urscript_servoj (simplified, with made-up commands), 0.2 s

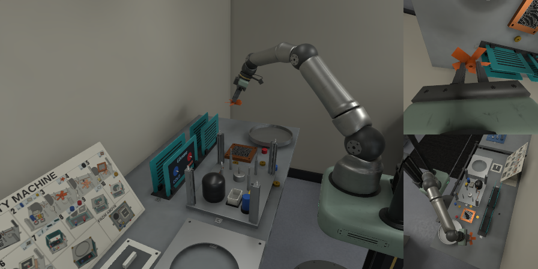R joints 35 45 -7 62 29 64 108, 631 -380 211, 38 14 -91, -35 94 -1, 25. Torso joints 510. Base. Camera 174 906 671, 42 -79 -44, -90 -44 -5
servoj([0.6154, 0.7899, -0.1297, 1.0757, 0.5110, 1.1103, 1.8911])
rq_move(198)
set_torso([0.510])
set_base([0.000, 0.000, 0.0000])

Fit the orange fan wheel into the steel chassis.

servoj([0.5819, 0.6468, -0.0944, 1.2583, 0.4895, 1.1194, 1.7718])
rq_move(255)
set_base([0.000, 0.000, 0.0001])
